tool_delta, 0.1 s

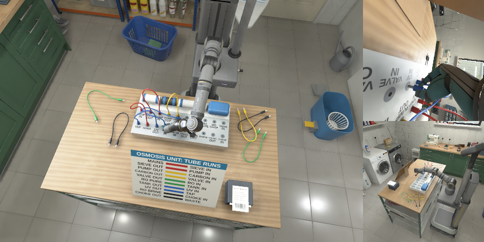R -65 1113 532, -31 72 62, -89 0 -45, 3, tips 11 28 105, 13 49 106, 5 38 52. Base. Camera 1191, 2 89 45, 100 -2 0

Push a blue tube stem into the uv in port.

R502501502500500500497t502512496i502487496
